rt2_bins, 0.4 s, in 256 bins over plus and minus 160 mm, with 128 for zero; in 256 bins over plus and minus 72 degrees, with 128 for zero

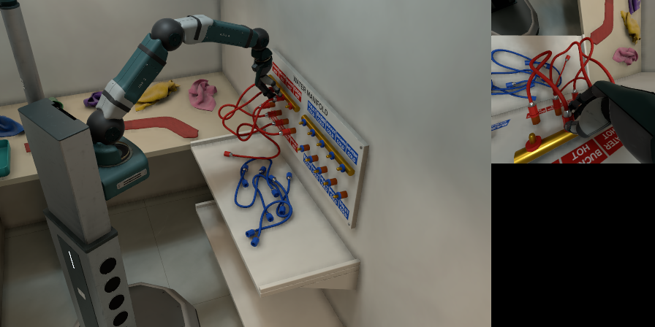R 684 -153 1119, 28 -64 -72, 7 76 -65, 14, tips 9 34 124, 23 65 128, 3 62 130. Base. Camera -600 -1247 2046, 58 56 -59, 70 -72 0

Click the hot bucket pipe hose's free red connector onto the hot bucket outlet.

0 119 135 126 132 119 116 254 128 128 128 128 128 128 128 128 128 128 128 128
